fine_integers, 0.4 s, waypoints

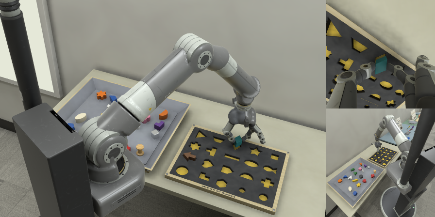R 712 -36 865, 2 -2 -100, 84 -54 3, 26, tips 0 -25 176, 30 105 172, 0 24 178, -30 100 174. Base. Camera -369 -734 2042, 52 57 -64, 75 -66 2
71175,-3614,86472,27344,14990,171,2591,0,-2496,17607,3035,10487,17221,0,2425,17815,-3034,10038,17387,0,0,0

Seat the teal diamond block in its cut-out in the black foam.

71237,-3576,86249,27291,14994,246,1141,0,-1866,17443,3034,11070,16784,0,1534,17529,-3034,10091,17317,0,0,1
